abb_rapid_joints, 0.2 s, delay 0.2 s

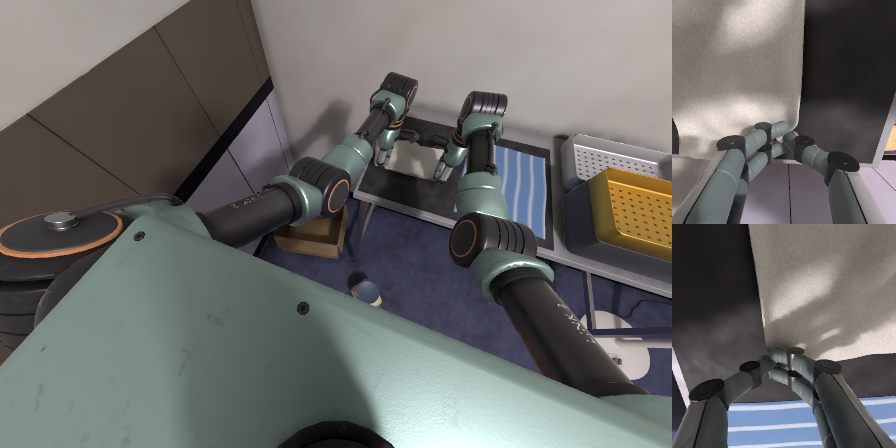R joints 53 -13 47 -9 -98 9, 666 -124 826, 3 1 -100, 100 0 3, 0, tips 0 -20 143, 12 -7 143, -12 -7 142. L joints 54 -16 44 -9 -98 12, 657 63 827, 1 0 -100, -100 0 -1, 0, tips 0 7 145, 12 -3 145, -12 -3 146. Torso joints 652. Base. Camera 122 1 1395, 41 18 -89, 37 -93 -2
T_ROB_R: MoveAbsJ [53.2,-13.4,46.5,-9.0,-98.1,9.0], vmax, fine, tool0;
T_ROB_R: g_MoveTo 0.0;
T_ROB_R: Set_thumb [0.0,-19.6,143.1];
T_ROB_R: Set_index [11.5,-7.0,142.9];
T_ROB_R: Set_middle [-11.5,-7.4,142.5];
T_ROB_L: MoveAbsJ [53.8,-16.0,44.3,-8.7,-97.7,11.9], vmax, fine, tool0;
T_ROB_L: g_MoveTo 0.0;
T_ROB_L: Set_thumb [0.0,7.1,144.5];
T_ROB_L: Set_index [11.5,-2.9,145.4];
T_ROB_L: Set_middle [-11.5,-2.6,146.4];
Set_torso [651.6];
Set_base [0.0,0.0,0.0];

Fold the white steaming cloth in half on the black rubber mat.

T_ROB_R: g_MoveTo 22.1;
T_ROB_R: Set_thumb [0.0,-20.6,146.0];
T_ROB_R: Set_index [11.5,19.6,146.9];
T_ROB_R: Set_middle [-11.5,19.7,146.0];
T_ROB_L: MoveAbsJ [53.8,-16.0,44.2,-8.7,-97.7,11.9], vmax, fine, tool0;
T_ROB_L: g_MoveTo 24.6;
T_ROB_L: Set_thumb [0.0,22.3,145.4];
T_ROB_L: Set_index [11.5,-21.4,146.6];
T_ROB_L: Set_middle [-11.5,-22.2,146.5];
